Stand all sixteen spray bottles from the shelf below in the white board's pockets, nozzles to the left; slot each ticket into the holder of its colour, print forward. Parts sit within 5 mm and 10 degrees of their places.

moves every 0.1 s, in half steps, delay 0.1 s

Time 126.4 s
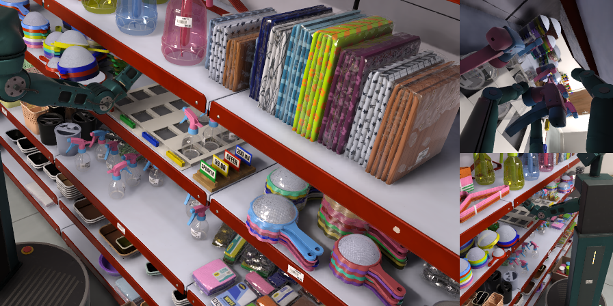C534 R502705647571524434450451428066t500476653i563537652m477513654e412711629

R500516500
R501510498
R504506495
R505502494
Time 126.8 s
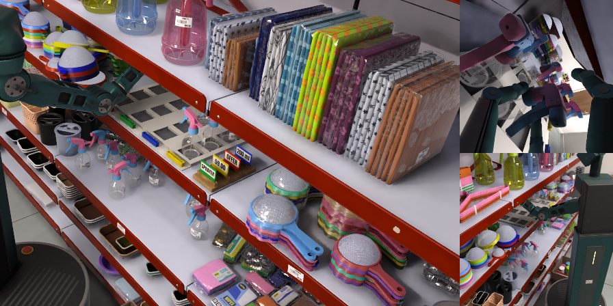C534 R503707647571524434450451428066t500476653i563537652m477513654e412713628

hold
hold
hold
Rt500494499m495503500
Rt500496498m496502499
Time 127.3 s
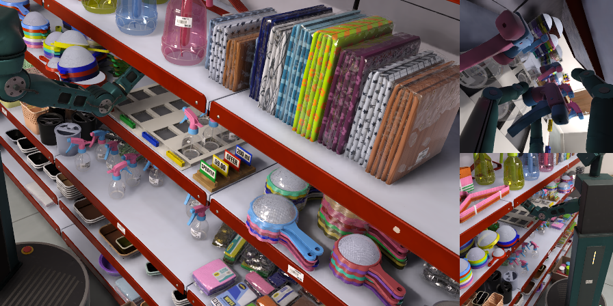C534 R503707646571524434450451428066t500476653i563537652m477513654e412713628

Rt500496498
Rt500493499m496502499
R500500500t500491501m495503500
Rt500489501
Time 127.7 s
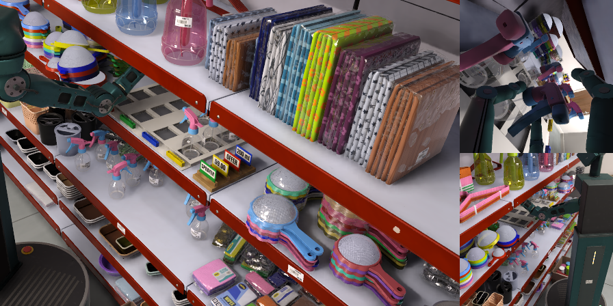C534 R503707646571525434451451428074t500468651i563537652m473516653e412713628

Rm495503499
Rm495503499
Rm495503499
Rm497502500
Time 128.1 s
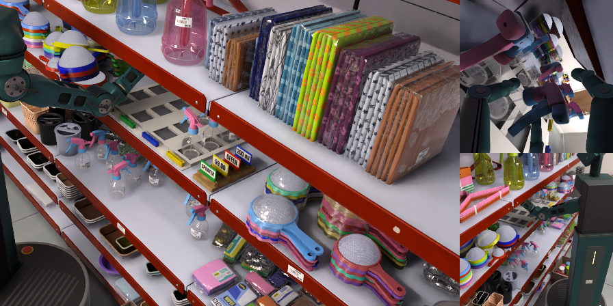C534 R503707647571525434450451428085t500459652i563537652m467519652e412713628

hold
hold
R481500515500498500500
R459498534500494500500
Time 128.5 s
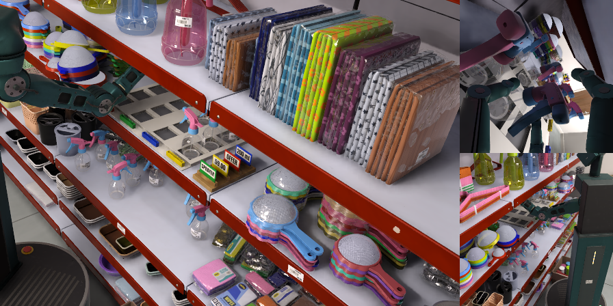C534 R502707647572525435451451428086t500459652i563537652m465520652e412713629

R434500550502490501500
R415500552502490501500
R400504532502490501500
R395506507500490500500
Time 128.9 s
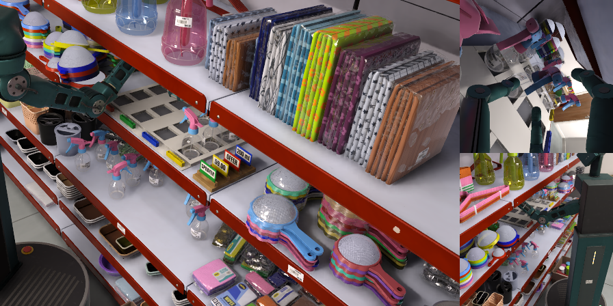C534 R486707657576526440457452424086t500459652i563537652m465520652e402719632

R393510482500492500500
R394510467501494498500
R395512456499494497500
R396512454498492499500
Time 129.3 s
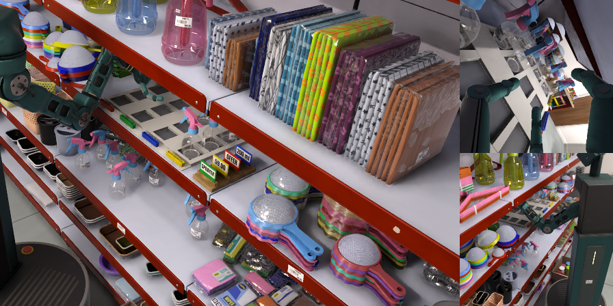C534 R464710652580525446461453421086t500459652i563537652m465520652e389733627

R396512452498492499500
R397512451501492498500
R398514449501492498500
R399516447500492500500
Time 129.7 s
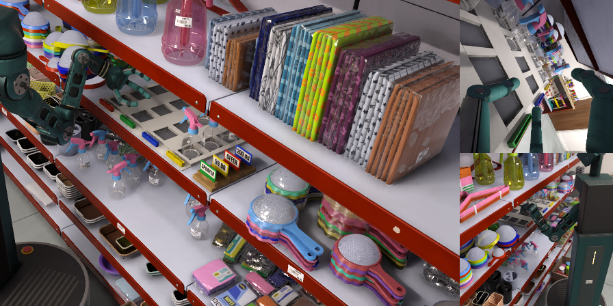C534 R442712642584525452467453418086t500459652i563537652m465520652e376743618

R401518448498492499500
R401520448498492499500
R403526449500490500500
R408538451500490500500
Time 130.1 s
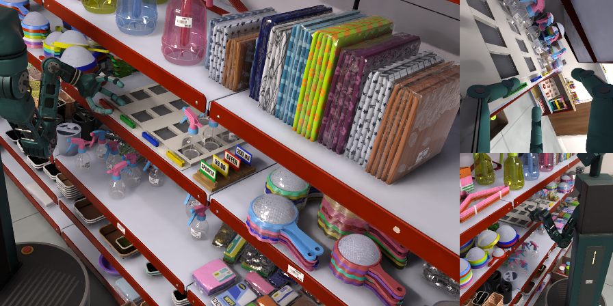C534 R422717632588524459474453416086t500459652i563537652m465520652e364751606

R423556463500488500500
R441574476498488499500
R463592493497486501500
R482604509497486501500
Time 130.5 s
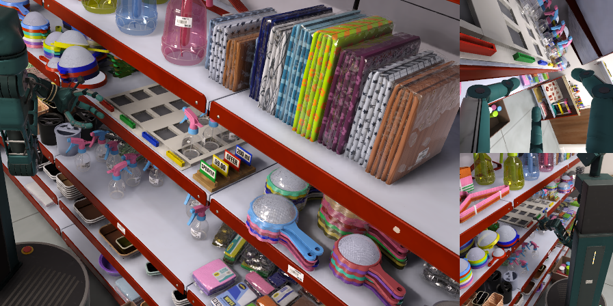C534 R409731627592524468482452414086t500459652i563537652m465520652e359757585

R494610522499486502500
R499612526500486500500
R501610525500486500500
R501610525500486500500
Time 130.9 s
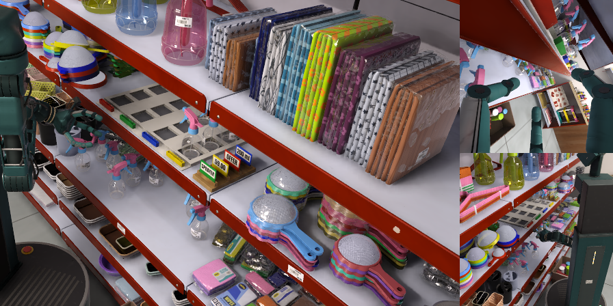C534 R408754632595523477490452413086t500459652i563537652m465520652e361757569

R501610525499484502500
R501610525501484503500
R501608525501484503500
R503606526501484503500
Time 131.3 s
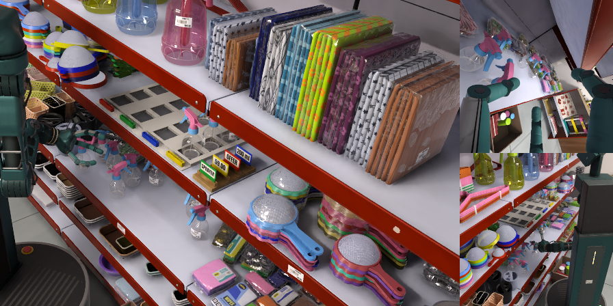C534 R409777637596523486499452412086t500459652i563537652m465520652e362757564

R503598521499484502500
R502586519499486502500
R501566516501488503500
R501548512501492503500
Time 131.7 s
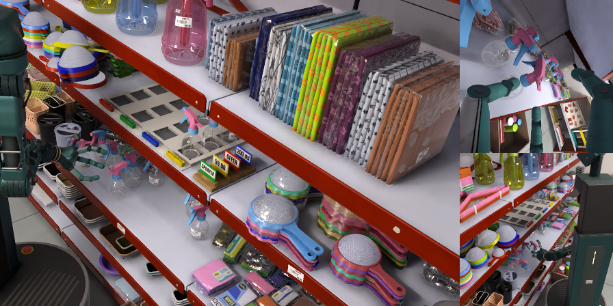C534 R409795641597524495508451413086t500459652i563537652m465520652e362757565

R500526504
hold
hold
hold
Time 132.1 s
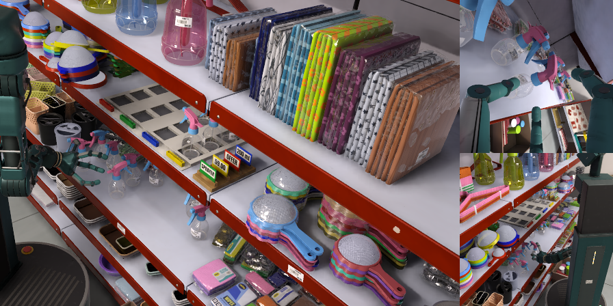C534 R409798642597524497510451413086t500459652i563537652m465520652e362757565

hold
Rt500504500m503498500
hold
hold
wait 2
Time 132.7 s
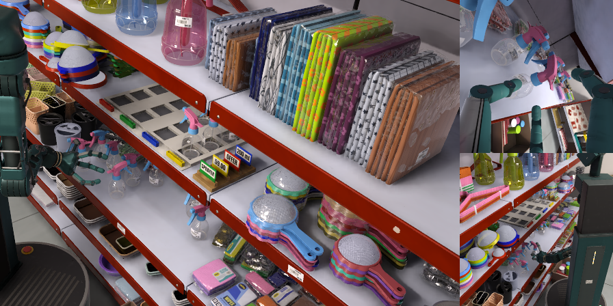C534 R409798642597525497510451413082t500463652i563537652m468518652e362757565

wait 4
R521500501
R546500502
R557500501
R556500498
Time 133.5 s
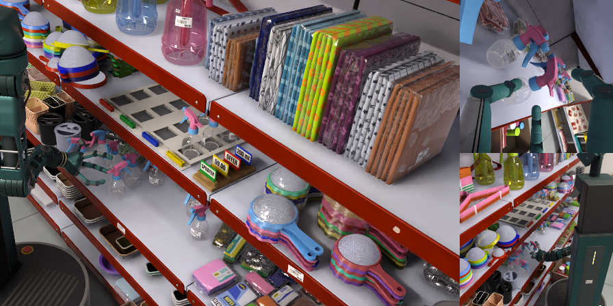C534 R417798642597525497509451413082t500463652i563537652m468518652e361757565

R547500498
R534500499
R518498500
hold
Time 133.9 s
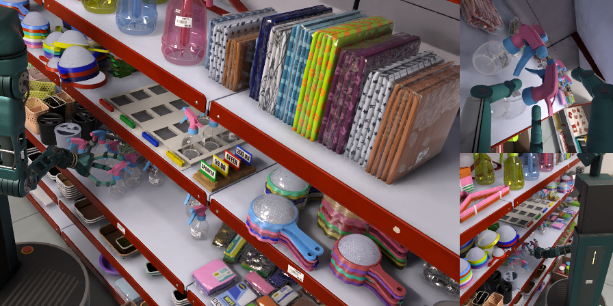C534 R424798642597525497509451413082t500463652i563537652m468518652e360757566

hold
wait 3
R499502502
hold
R499500502
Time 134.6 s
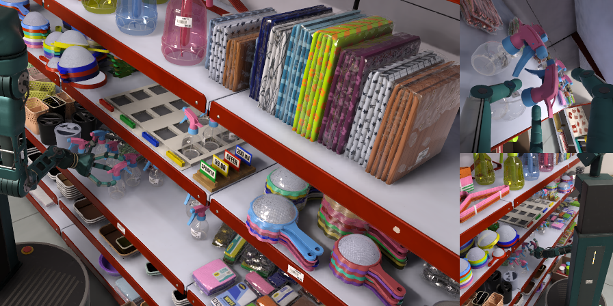C534 R424798642597524497510451413082t500463652i563537652m468518652e360757566

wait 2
Rt500506501m503498501
hold
Rt500507500m503498501
Rt500507500m504498501
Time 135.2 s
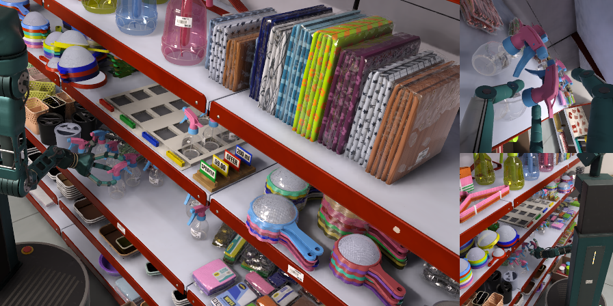C534 R424798642597524497510451413076t500469653i563537652m471517653e360757566

Rm504497500
Rm505497500
Rm505497499
Rm505497499
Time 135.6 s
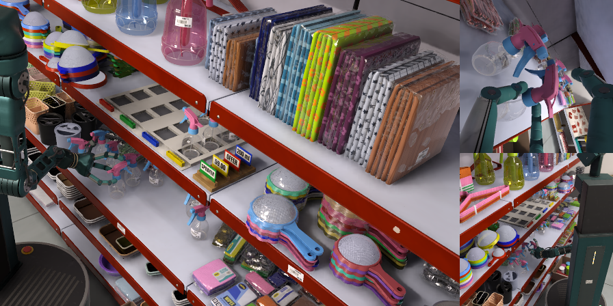C534 R424798642597524497510451413069t500474653i563537652m475514654e360757566

Rm505497499
Rt500501499m505497500
Rt500502498
Rt500503498
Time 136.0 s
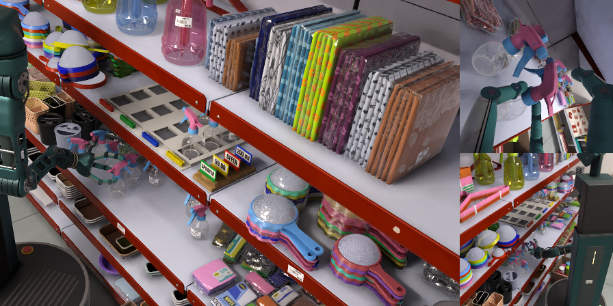C534 R424798642597524497510451413067t500474653i563537652m478513654e360757566

Rt500504498
hold
Rt500505499
R488488492500494500500
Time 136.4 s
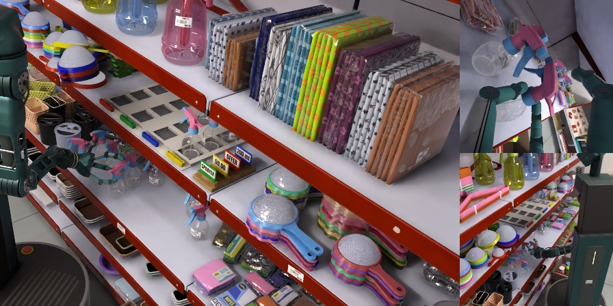C534 R424798642597525497510451413067t500475652i563537652m478513655e360757566

R476472482500484500500
R461458479500474500500
R451448486501468498500
R448448502500466500500
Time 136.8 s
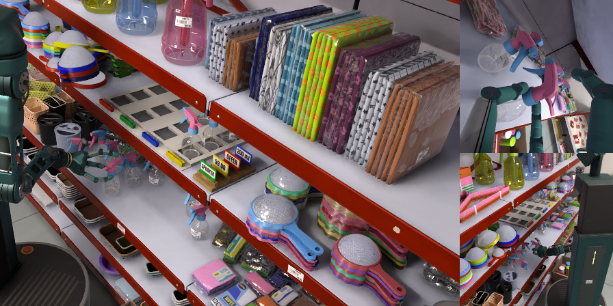C534 R417790640596525513524452416066t500475652i563537652m477513655e359755553

R447454517500464500500
R448456526500462500500
R444458529500462500500
R441456529500462500500
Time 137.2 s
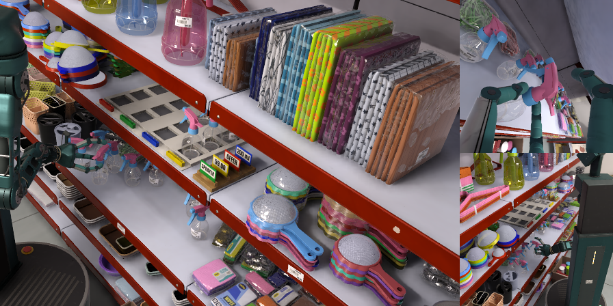C534 R405781645589525538545452425066t500475652i563537652m477513655e360752544

R441458529501462498500
R440458529501464498500
R437456530500464500500
R434456530500462500500
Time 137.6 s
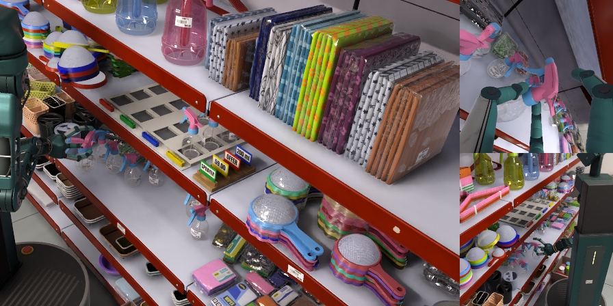C534 R392772651576525560563452439066t500475652i563537652m477513655e362751540

R434456530500462500500
R435458529500462500500
R432456530500462500500
R432458530501462498500
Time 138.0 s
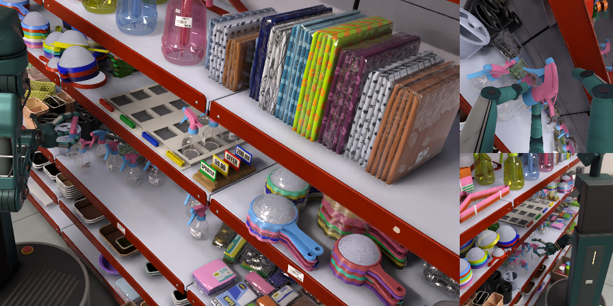C534 R378763658558525578577452459066t500475652i563537652m477513655e363751541

R433458528501462498500
R440462524500466500500
R448468521500470500500
R458476518502476501500
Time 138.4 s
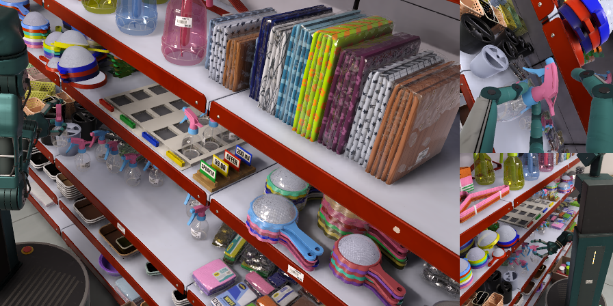C534 R364755663537524590584451478066t500475652i563537652m477513655e363752545

R471482515502482501500
R483488507500490500500
hold
R500500500500498500500
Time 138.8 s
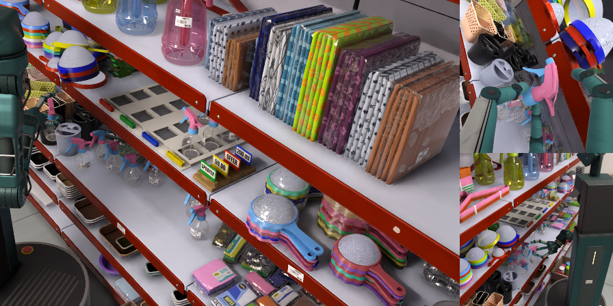C534 R360752665529524593586451485066t500475652i563537652m477513655e363753548

hold
hold
hold
hold
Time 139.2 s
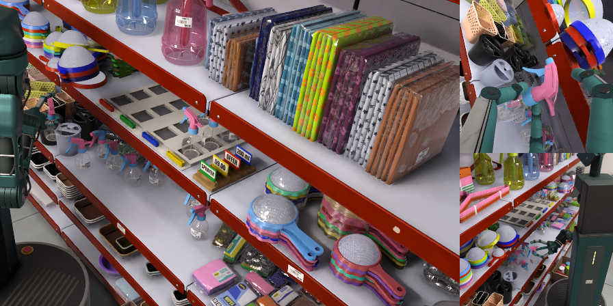C534 R360753665529524593586451486066t500475652i563537652m477513655e362753548

R500490500e502490501
R500474500e502474501
R500458500e502460501
R500448500e500456504
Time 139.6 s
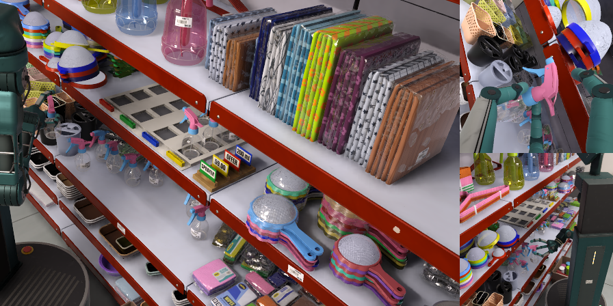C534 R360748665529524593586451486066t500475652i563537652m477513655e362749548

R500446500e500458504
R500452500e501458503
R500458500e502458501
R500458500e500458500
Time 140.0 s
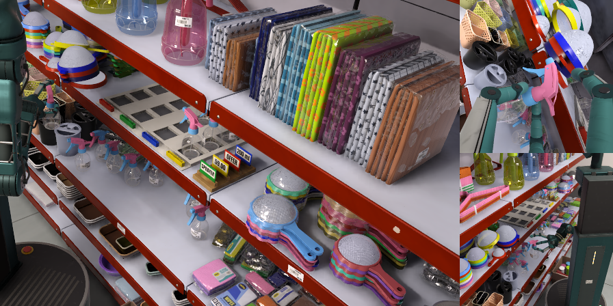C534 R360737665529524593586451486066t500475652i563537652m477513655e362740548

R500458500e500458500
R500462500e501456498
R500476500e501458494
hold
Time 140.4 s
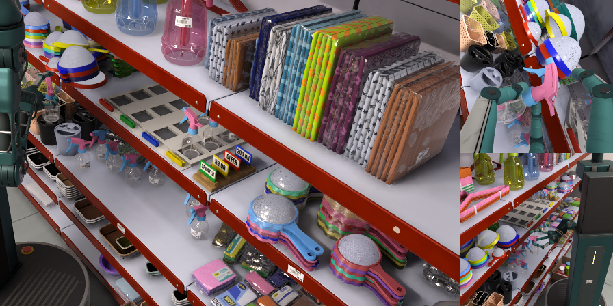C534 R360730666529524593586451486066t500475652i563537652m477513655e362731548

hold
hold
hold
R500498500
